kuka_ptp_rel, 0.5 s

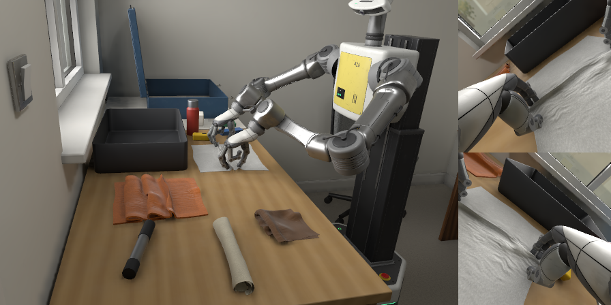R joints 45 45 -63 122 23 -86 79, 601 -138 15, 1 0 -100, 100 -2 1, 26, tips 16 35 131, 25 77 135, 7 77 133, -11 44 68. L joints 49 42 -67 119 23 -85 80, 610 97 15, 2 0 -100, -100 4 -2, 29, tips 16 -33 131, 25 -78 134, 7 -78 133, -11 -43 68. Torso joints 643. Base. Camera 963 1309 551, -25 -90 -36, -97 25 5

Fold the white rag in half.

R: PTP_REL {A1 0.07, A2 -0.20, A3 -0.01, A4 -0.67, A5 0.00, A6 0.41, A7 -0.21}
R: GRIP(37.4)
R: SET_thumb({thumb_x -0.8, thumb_y -22.2, thumb_z 6.4})
R: SET_index({index_x 0.8, index_y 8.4, index_z 2.0})
R: SET_middle({middle_x 0.0, middle_y 7.7, middle_z 3.5})
R: SET_ring({ring_x 0.0, ring_y 0.5, ring_z 2.9})
L: PTP_REL {A1 0.11, A2 -0.11, A3 0.08, A4 -0.72, A5 0.14, A6 0.50, A7 -0.31}
L: GRIP(38.0)
L: SET_thumb({thumb_x -0.8, thumb_y 22.2, thumb_z 6.8})
L: SET_index({index_x 0.9, index_y -7.6, index_z 2.8})
L: SET_middle({middle_x -0.1, middle_y -6.5, middle_z 3.6})
L: SET_ring({ring_x 0.0, ring_y 0.0, ring_z 4.0})
